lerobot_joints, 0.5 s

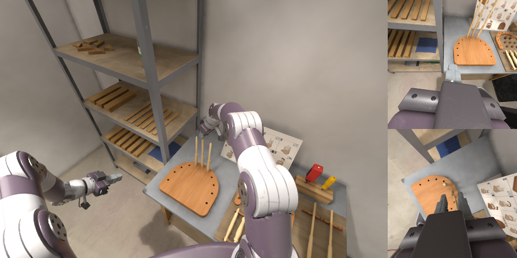R joints 6 38 33 54 16 36 -47, 641 -210 1128, 35 13 -93, 48 -87 6, 28. L joints 28 42 30 90 -93 -54 19, 510 224 1074, 50 -65 -57, -81 -59 -3, 0. Torso joints 896. Base. Camera 24 -17 1777, 71 -16 -69, -22 -98 0
{"right_j1.pos": 5.8, "right_j2.pos": 38.4, "right_j3.pos": 32.6, "right_j4.pos": 53.9, "right_j5.pos": 16.2, "right_j6.pos": 35.9, "right_j7.pos": -46.9, "right_grip.pos": 29, "left_j1.pos": 28.1, "left_j2.pos": 42.2, "left_j3.pos": 30.2, "left_j4.pos": 90.3, "left_j5.pos": -93.0, "left_j6.pos": -54.1, "left_j7.pos": 18.8, "left_grip.pos": 0, "t1.pos": 895.9, "forward.pos": 0.0, "left.pos": 0.0, "turn_left.pos": 0.0}

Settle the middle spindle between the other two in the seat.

{"right_j1.pos": 6.6, "right_j2.pos": 48.2, "right_j3.pos": 29.3, "right_j4.pos": 47.1, "right_j5.pos": 18.7, "right_j6.pos": 40.6, "right_j7.pos": -51.2, "right_grip.pos": 29, "left_j1.pos": 28.1, "left_j2.pos": 42.2, "left_j3.pos": 30.2, "left_j4.pos": 90.4, "left_j5.pos": -93.0, "left_j6.pos": -54.2, "left_j7.pos": 18.8, "left_grip.pos": 0, "t1.pos": 896.0, "forward.pos": 0.0, "left.pos": 0.0, "turn_left.pos": 0.0}
